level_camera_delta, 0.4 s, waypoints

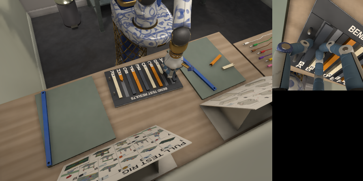R 197 704 514, 4 100 2, -94 5 -33, 9, tips 0 -18 145, 6 8 141, -6 8 141. Base. Camera 751, 2 87 50, 100 -3 0

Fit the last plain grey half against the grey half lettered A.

R500516502499501501491t500522488i485486488m515486488 B500500500
